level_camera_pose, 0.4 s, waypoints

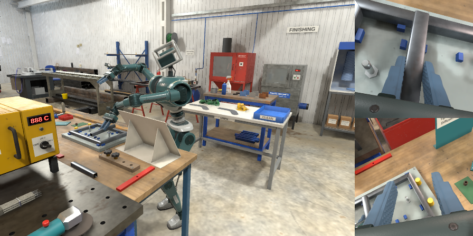R -626 223 1759, -69 52 -51, -60 0 80, 49. L -541 534 1514, -42 67 -61, -83 0 56, 24. Base. Camera 619, 1 28 96, 100 -2 0
R343556690431552449440500580049 L365633629458567439417500556024 B500500500

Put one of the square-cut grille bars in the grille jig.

L366635629458567438418500557001
